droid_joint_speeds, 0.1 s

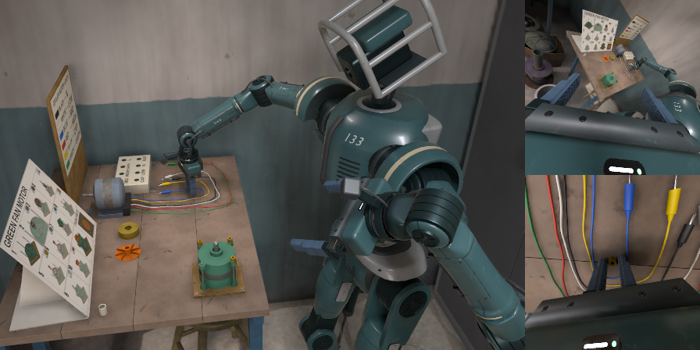R joints 49 77 -77 73 -91 61 -12, 381 -569 16, 0 -1 -100, 13 -99 1, 21. L joints 14 74 37 107 -47 90 -2, 346 343 505, 39 -81 -43, -72 -56 40, 110. Torso joints 497. Base. Camera 653 940 973, -29 -81 -51, -94 34 0

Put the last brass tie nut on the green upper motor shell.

[0.00, -0.01, 0.00, -0.01, 0.01, 0.00, -0.01, 1.00, 0.00, 0.00, 0.00, 0.00, 0.00, 0.00, 0.00, 0.00, 0.000, 0.000, 0.000, 0.00]
